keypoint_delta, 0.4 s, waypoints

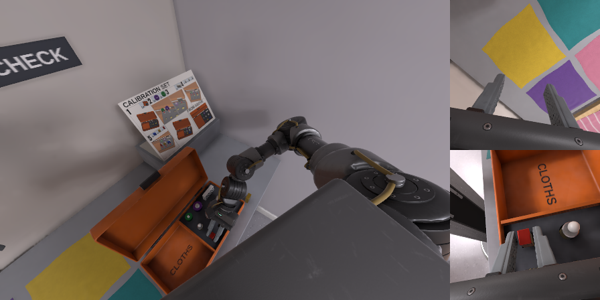R -46 639 142, -36 76 -54, -83 0 55, 24. L -506 388 27, 0 100 0, 2 0 -100, 58. Base. Head -30 48. Camera 709, 0 74 67, 100 0 0

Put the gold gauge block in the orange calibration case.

R501492500502500497494500503 L500500500 B500500500
